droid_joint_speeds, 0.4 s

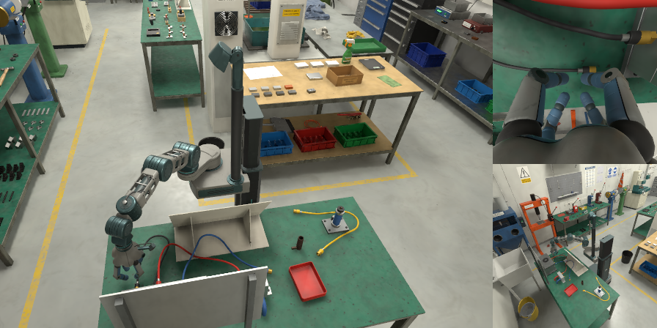R joints -45 -15 57 47 -1 72 18, 446 588 75, 3 6 -100, 73 68 6, 37, tips 0 -28 158, 28 0 158, 0 28 158, -28 0 158. Torso joints 567. Base. Camera 194 1364 1271, -19 -73 -66, -98 22 4

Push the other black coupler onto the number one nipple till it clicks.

[-0.08, 0.06, 0.22, -0.13, 0.02, 0.02, 0.01, 0.77, 0.000, 0.000, 0.000, 0.000, 0.000, 0.000, 0.000, 0.000, 0.000, 0.000, 0.000, 0.000, 0.000, 0.000, 0.000, 0.000]
